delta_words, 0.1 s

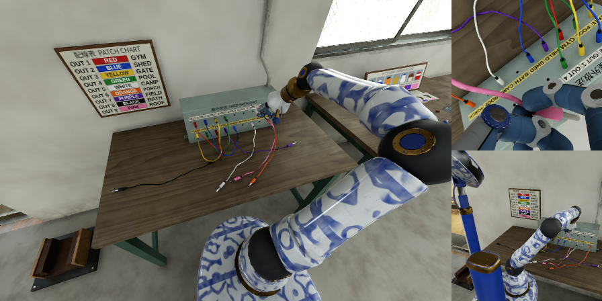R 153 436 581, -39 84 37, -62 -54 57, 14, tips 0 28 101, 8 0 130, -8 0 130. Base. Camera 705, 0 75 66, 100 0 0

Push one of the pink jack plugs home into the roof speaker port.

R right 23 down 38 away 26 tipnear 2 cw 7 tipright 2 close 3t500500500i485500490m513498490 B500500500
